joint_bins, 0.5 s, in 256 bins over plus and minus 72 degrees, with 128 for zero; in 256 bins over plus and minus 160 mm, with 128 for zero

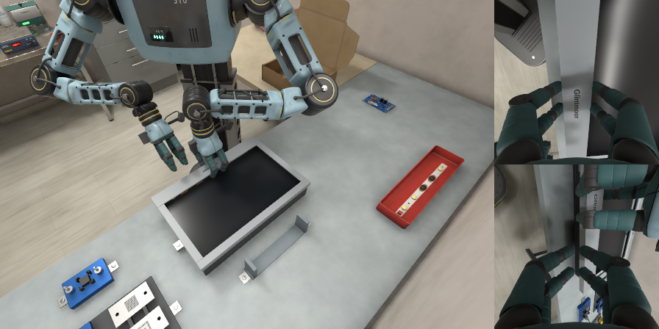R joints 36 39 -77 130 20 -64 39, 363 19 78, 43 48 -76, 51 57 65, 6, tips 18 -11 131, 19 11 131, -19 11 131, -19 -11 131. L joints 40 40 -68 124 49 -101 -59, 343 116 56, 5 5 -100, 67 74 7, 37, tips 19 27 131, 19 -26 131, -19 -26 131, -19 27 131. Torso joints 739. Base. Camera 814 309 645, -63 -12 -76, -14 99 -3

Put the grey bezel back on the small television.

128 128 128 128 128 128 128 14 128 128 128 128 128 128 128 128 128 128 128 128 127 128 127 127 126 130 127 49 128 128 128 128 128 128 128 128 128 128 128 128 128 128 128 128
